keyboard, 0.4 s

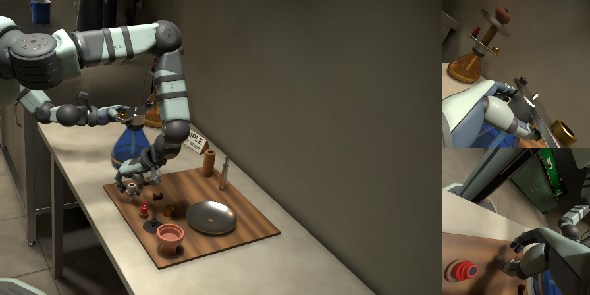R -137 781 1161, 4 98 17, -97 0 22, 30, tips 12 18 105, 20 61 105, 5 61 105, -8 34 55. L -170 675 1399, 92 1 -40, -40 0 -92, 75, tips 13 5 105, 18 -83 106, 4 -83 105, -10 -84 102. Base. Camera 834, 7 46 88, 99 -15 0

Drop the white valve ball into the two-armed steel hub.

R> a2 f24 q1 x13 thumb 0 9 -1 index 0 -5 1 middle 0 -5 0
